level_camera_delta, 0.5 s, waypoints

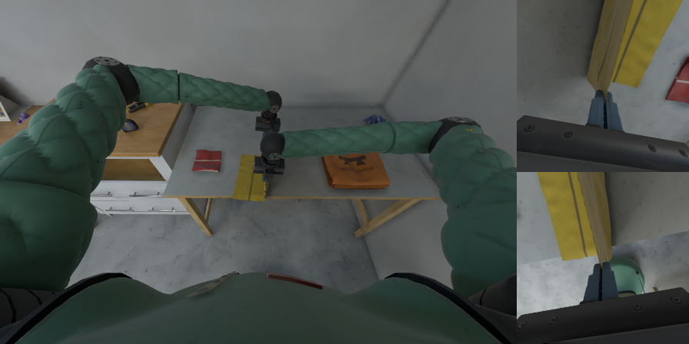R 29 595 411, -9 99 9, 100 9 -1, 2. L 33 597 651, -8 100 5, -100 -9 2, 2. Base. Head 0 53. Camera 1553, 0 80 60, 100 0 0

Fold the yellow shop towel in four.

R458512500498504477498 L472511501500504478498 B500500499 E500500
